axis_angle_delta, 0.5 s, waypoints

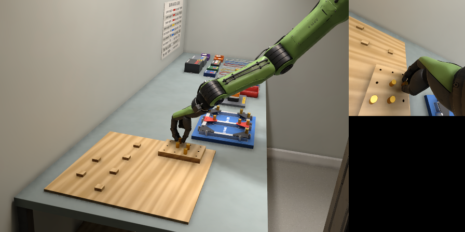R 386 -557 48, 0 0 -100, 9 -100 0, 8, tips 15 35 125, 24 58 125, 7 58 126, -10 40 66. Base. Camera 1280 227 592, -69 -63 -36, -70 72 7

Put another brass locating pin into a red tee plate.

position: 0.0 0.0 0.9; rotation: 0.01 0.00 -1.00 4.3; gripper: 0.0; thumb: 0.1 1.1 -0.3; index: 0.0 -0.4 0.0; middle: -0.1 -0.7 -0.2; ring: 0.0 0.0 -0.2
